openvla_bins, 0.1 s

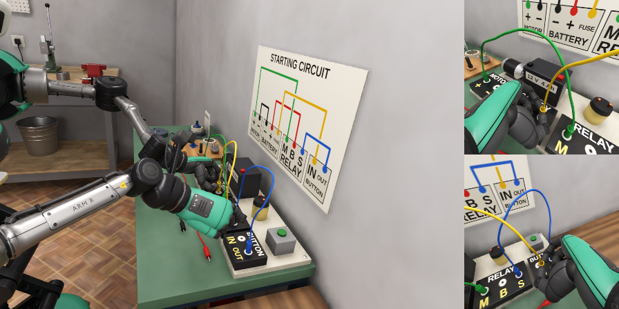R -14 137 616, 21 44 87, 91 24 -34, 0, tips 18 38 105, 19 60 107, 6 45 63, -10 43 56, -22 42 51. L -36 97 815, 57 81 13, -37 40 -84, 1, tips 18 -35 106, 18 -57 108, 6 -45 63, -10 -43 56, -22 -42 51. Base. Camera 482, 9 -91 -41

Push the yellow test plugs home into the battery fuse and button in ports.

128 128 128 128 128 128 0 128 128 128 128 128 128 128 128 128 128 128 128 128 128 128 128 129 128 128 128 128 1 128 127 127 128 129 127 128 128 128 128 128 128 128 128 128 128 128 128
